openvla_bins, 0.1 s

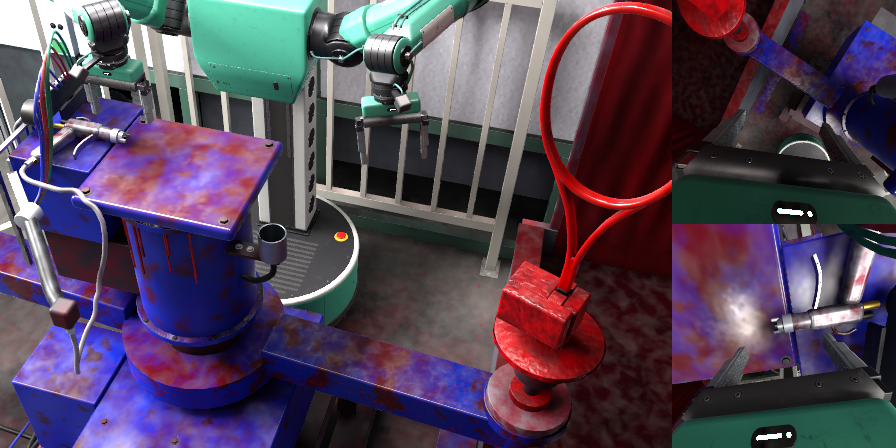R -444 -233 1581, -2 73 68, -96 -20 19, 110. L 116 -140 1528, 9 86 51, -100 10 2, 110. Camera 2120, 2 -73 -68

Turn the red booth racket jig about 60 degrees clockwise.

128 128 128 128 128 128 255 136 136 121 119 121 118 255
